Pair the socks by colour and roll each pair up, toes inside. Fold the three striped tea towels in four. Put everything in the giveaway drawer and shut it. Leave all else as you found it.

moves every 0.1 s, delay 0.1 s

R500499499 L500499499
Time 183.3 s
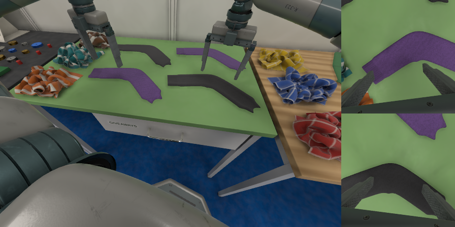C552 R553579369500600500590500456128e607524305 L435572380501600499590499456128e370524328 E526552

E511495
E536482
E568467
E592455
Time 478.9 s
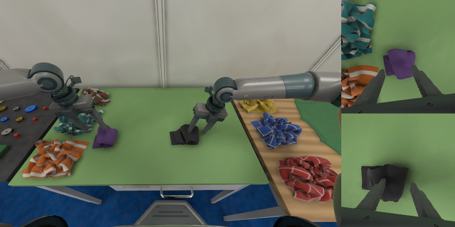C548 R535634342478597500597522501065e630551322 L418618335508600501598492515070e346542281 E500548

R501507499
R500507499
R500507499
R500506499
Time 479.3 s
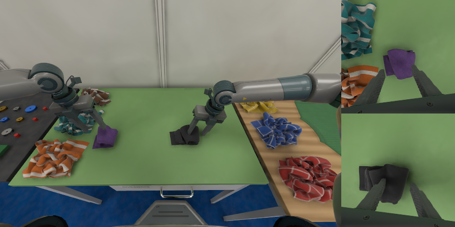C548 R535636342478597500597522502065e630552322 L418618335508600501598492515070e346542281 E500548

R501506499
R501505499
R501505499
hold
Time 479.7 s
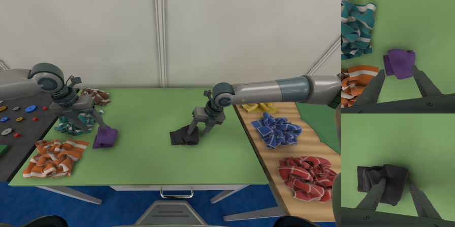C548 R535638342478597500597522502065e630553322 L418618335508600501598492515070e346542281 E500548

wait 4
R501501499
R501502500
hold
R501503500499501500500
R500502500499501501490
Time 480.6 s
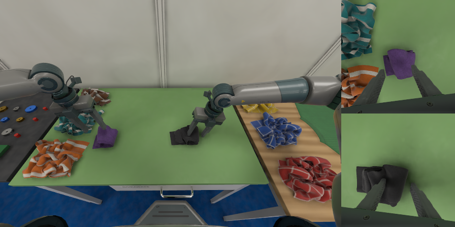C548 R535639342478597500597522502065e630553322 L418618335508600501598492515070e346542282 E500548

R498502500500500503500
R496500499500500505490
R494500499500500507500
R494499499500500507490
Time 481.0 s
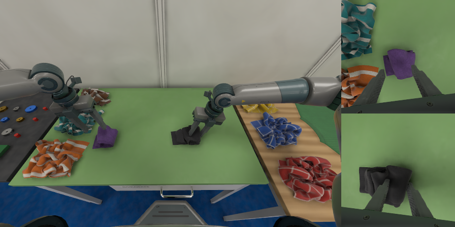C548 R534639342474597499597526501045e632554321 L418618335508600501598492515070e346542282 E500548

R494499499
R494499499500500503490
R493498499
R493498499500500500490
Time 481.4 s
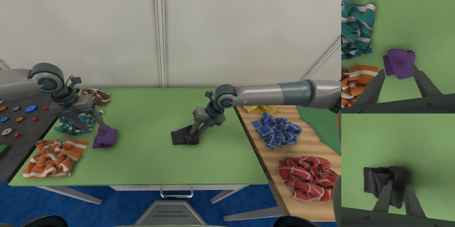C548 R532639342469595499595531501027e632556320 L418618335508600501598492515070e346542282 E500548

R493498499
R494499499500500500491
R496500499500500500491
R498500499500500500493
